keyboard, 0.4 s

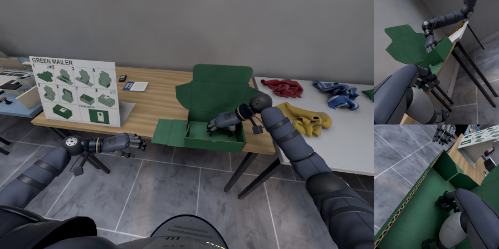R 157 505 384, 0 100 6, -99 0 11, 76, tips 14 1 125, 21 92 125, 4 93 125, -13 93 121, -27 93 108. L -213 521 297, 52 84 14, -81 54 -21, 52, tips 15 -13 124, 21 -80 125, 4 -81 125, -13 -80 122, -28 -82 109. Base. Head 8 49. Camera 1302, 0 75 66, 100 0 0

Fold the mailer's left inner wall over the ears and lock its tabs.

R> x1 thumb 1 -1 0 middle 1 0 0 L> d30 f65 w7 i2 q4 l7 x1
